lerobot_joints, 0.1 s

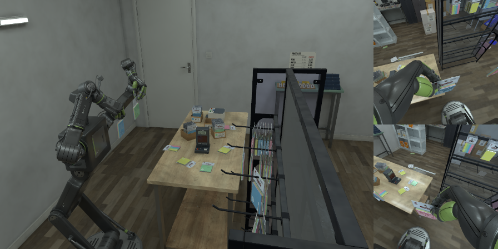R joints 131 49 -60 100 116 -105 80, 313 -148 556, -11 47 -87, 99 0 -13, 0, tips 15 40 124, 23 52 125, 6 52 125, -10 43 56, -22 42 51. L joints 134 49 -64 100 117 -104 79, 315 154 553, -13 -47 -87, -99 -1 15, 0, tips 15 -40 124, 24 -51 126, 7 -52 125, -10 -43 56, -22 -42 51. Torso joints 450. Base. Camera 888 -1419 1091, -16 90 -40, 99 16 -4
{"right_j1.pos": 131.2, "right_j2.pos": 49.1, "right_j3.pos": -59.9, "right_j4.pos": 100.4, "right_j5.pos": 116.0, "right_j6.pos": -104.9, "right_j7.pos": 80.2, "right_grip.pos": 0, "right_thumb_x.pos": 15.1, "right_thumb_y.pos": 40.3, "right_thumb_z.pos": 123.9, "right_index_x.pos": 23.3, "right_index_y.pos": 52.0, "right_index_z.pos": 125.2, "right_middle_x.pos": 6.4, "right_middle_y.pos": 52.4, "right_middle_z.pos": 124.9, "right_ring_x.pos": -10.4, "right_ring_y.pos": 43.2, "right_ring_z.pos": 55.7, "right_little_x.pos": -21.9, "right_little_y.pos": 41.6, "right_little_z.pos": 50.9, "left_j1.pos": 133.7, "left_j2.pos": 49.2, "left_j3.pos": -64.2, "left_j4.pos": 99.7, "left_j5.pos": 117.5, "left_j6.pos": -103.7, "left_j7.pos": 79.3, "left_grip.pos": 0, "left_thumb_x.pos": 15.2, "left_thumb_y.pos": -39.9, "left_thumb_z.pos": 124.1, "left_index_x.pos": 23.6, "left_index_y.pos": -51.5, "left_index_z.pos": 125.6, "left_middle_x.pos": 6.6, "left_middle_y.pos": -51.9, "left_middle_z.pos": 125.1, "left_ring_x.pos": -10.5, "left_ring_y.pos": -43.1, "left_ring_z.pos": 55.7, "left_little_x.pos": -22.0, "left_little_y.pos": -42.1, "left_little_z.pos": 51.0, "t1.pos": 450.3, "forward.pos": 0.0, "left.pos": 0.0, "turn_left.pos": 0.0}

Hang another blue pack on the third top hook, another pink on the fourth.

{"right_j1.pos": 130.9, "right_j2.pos": 49.6, "right_j3.pos": -59.9, "right_j4.pos": 100.3, "right_j5.pos": 116.0, "right_j6.pos": -104.9, "right_j7.pos": 79.8, "right_grip.pos": 0, "right_thumb_x.pos": 16.6, "right_thumb_y.pos": 50.4, "right_thumb_z.pos": 120.2, "right_index_x.pos": 22.4, "right_index_y.pos": 46.6, "right_index_z.pos": 123.1, "right_middle_x.pos": 5.8, "right_middle_y.pos": 48.6, "right_middle_z.pos": 123.4, "right_ring_x.pos": -10.2, "right_ring_y.pos": 42.7, "right_ring_z.pos": 55.7, "right_little_x.pos": -21.4, "right_little_y.pos": 41.5, "right_little_z.pos": 50.9, "left_j1.pos": 133.7, "left_j2.pos": 48.7, "left_j3.pos": -64.3, "left_j4.pos": 99.5, "left_j5.pos": 117.3, "left_j6.pos": -103.6, "left_j7.pos": 79.5, "left_grip.pos": 0, "left_thumb_x.pos": 16.9, "left_thumb_y.pos": -50.8, "left_thumb_z.pos": 120.1, "left_index_x.pos": 22.1, "left_index_y.pos": -45.6, "left_index_z.pos": 123.4, "left_middle_x.pos": 5.6, "left_middle_y.pos": -47.1, "left_middle_z.pos": 122.1, "left_ring_x.pos": -10.7, "left_ring_y.pos": -43.3, "left_ring_z.pos": 55.4, "left_little_x.pos": -21.2, "left_little_y.pos": -41.3, "left_little_z.pos": 51.6, "t1.pos": 450.3, "forward.pos": 9.4, "left.pos": -13.3, "turn_left.pos": -0.1}
